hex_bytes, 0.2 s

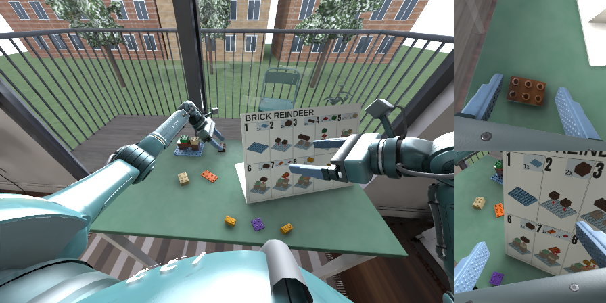R 199 256 271, -54 56 62, 73 -5 68, 110. L -30 444 556, 63 77 -5, -7 0 -100, 67. Base. Camera 482, 0 67 75, 100 0 0

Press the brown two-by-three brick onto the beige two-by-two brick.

8008008008008008000007C37EC8728088007F563B800800800
